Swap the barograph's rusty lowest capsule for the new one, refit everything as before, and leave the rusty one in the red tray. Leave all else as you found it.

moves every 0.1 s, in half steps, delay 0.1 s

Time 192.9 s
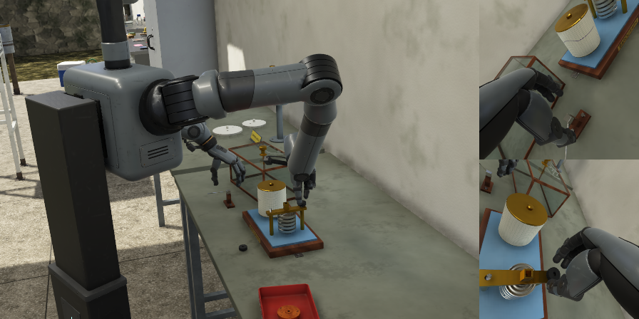C520 R537673645501600500518500598030t517523623i526570625m506570625r487540566e540564556 L478684716500600500401500516065t517494624i527413625m506413624r484413621e376601703

R504500496499390501500
R503500500500390500500
R500500503499392501500
R502498504499390501500 L499500501
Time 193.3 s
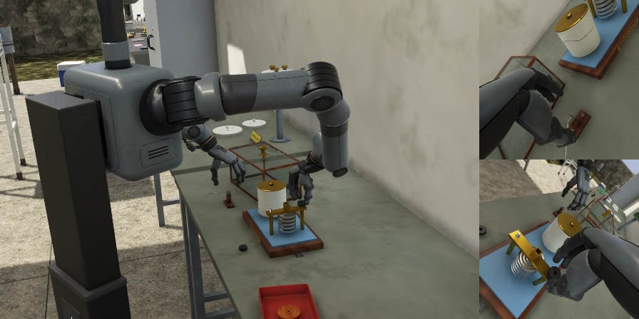C520 R538673645501600501438500579030t517523623i526570625m506570625r487540566e540570561 L479684716500600501401500516065t517494624i527413625m506413624r484413621e376601703

R503498503499390501500
R501500501499390501500
R500500503499392499500
R499498504499390499500
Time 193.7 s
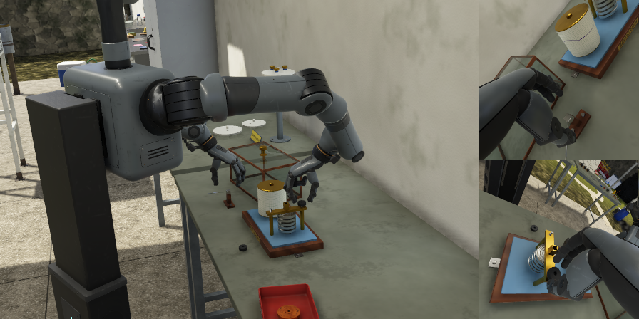C520 R538673645500600501400499508030t517523623i526570625m506570625r487540566e536577580 L478685716500600500401500516065t517494624i527413625m506413624r484413621e376601703

R499498504499390499500
R497500506499390499500
R497498506500390500500e467498551
R497500503499390499500
